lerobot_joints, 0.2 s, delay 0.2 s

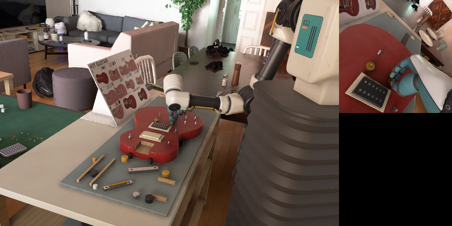R joints 6 7 89 -29 -110 109, 342 -377 71, 0 -1 -100, -46 -89 0, 5, tips 13 39 123, 24 57 124, 6 60 125, -10 42 56, -21 42 51. Torso joints 444. Base. Camera 611 740 604, -20 -90 -40, -98 18 9
{"j1.pos": 6.0, "j2.pos": 6.6, "j3.pos": 89.3, "j4.pos": -28.8, "j5.pos": -110.0, "j6.pos": 109.1, "grip.pos": 5, "thumb_x.pos": 13.0, "thumb_y.pos": 39.1, "thumb_z.pos": 122.5, "index_x.pos": 23.6, "index_y.pos": 57.0, "index_z.pos": 124.3, "middle_x.pos": 5.6, "middle_y.pos": 60.5, "middle_z.pos": 124.8, "ring_x.pos": -10.3, "ring_y.pos": 42.4, "ring_z.pos": 56.4, "little_x.pos": -21.5, "little_y.pos": 41.8, "little_z.pos": 51.5, "t1.pos": 444.1, "forward.pos": 0.0, "left.pos": 0.0, "turn_left.pos": 0.0}

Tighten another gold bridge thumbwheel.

{"j1.pos": 6.1, "j2.pos": 6.3, "j3.pos": 88.6, "j4.pos": -29.0, "j5.pos": -109.7, "j6.pos": 108.8, "grip.pos": 0, "thumb_x.pos": 16.1, "thumb_y.pos": 48.1, "thumb_z.pos": 118.5, "index_x.pos": 22.6, "index_y.pos": 53.1, "index_z.pos": 122.3, "middle_x.pos": 5.6, "middle_y.pos": 54.5, "middle_z.pos": 121.8, "ring_x.pos": -10.3, "ring_y.pos": 43.4, "ring_z.pos": 56.4, "little_x.pos": -21.0, "little_y.pos": 41.9, "little_z.pos": 51.6, "t1.pos": 444.0, "forward.pos": 0.0, "left.pos": 0.1, "turn_left.pos": 0.0}
